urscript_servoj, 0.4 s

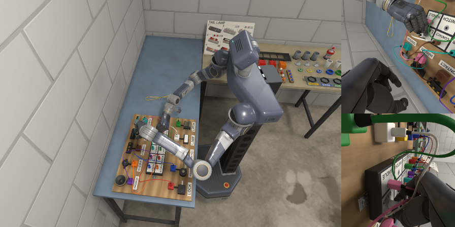R joints 55 39 -97 99 51 -36 -77, 495 -14 59, 74 13 -66, -18 98 -1, 0, tips 13 38 123, 15 61 126, 7 45 62, -10 43 56, -22 42 51. L joints 37 73 -65 76 90 -72 -93, 604 120 223, 60 -7 -80, 32 93 16, 13, tips 15 -27 125, 15 -67 126, 6 -43 74, -10 -40 66, -21 -39 60. Torso joints 648. Base. Camera 476 803 1289, -6 -61 -79, -100 9 0
servoj([0.9522, 0.6880, -1.6953, 1.7332, 0.8912, -0.6211, -1.3400]) # right
rq_move(255) # right
set_thumb([0.013, 0.038, 0.123]) # right
set_index([0.015, 0.061, 0.126]) # right
set_middle([0.007, 0.045, 0.062]) # right
set_ring([-0.010, 0.043, 0.056]) # right
set_little([-0.022, 0.042, 0.051]) # right
servoj([0.6465, 1.2766, -1.1424, 1.3281, 1.5691, -1.2623, -1.6166]) # left
rq_move(221) # left
set_thumb([0.015, -0.027, 0.125]) # left
set_index([0.015, -0.067, 0.126]) # left
set_middle([0.006, -0.043, 0.074]) # left
set_ring([-0.010, -0.040, 0.066]) # left
set_little([-0.021, -0.039, 0.060]) # left
set_torso([0.648])
set_base([0.000, 0.000, 0.0000])

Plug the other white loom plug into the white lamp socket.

servoj([0.9339, 0.6798, -1.6745, 1.7494, 0.8412, -0.6617, -1.2980]) # right
set_thumb([0.019, 0.064, 0.111]) # right
set_index([0.022, 0.031, 0.112]) # right
set_little([-0.021, 0.041, 0.051]) # right
servoj([0.6473, 1.2781, -1.1417, 1.3306, 1.5694, -1.2633, -1.6144]) # left
set_thumb([0.015, -0.028, 0.125]) # left
set_ring([-0.010, -0.040, 0.065]) # left
set_little([-0.022, -0.039, 0.059]) # left
set_base([0.000, 0.000, -0.0011])
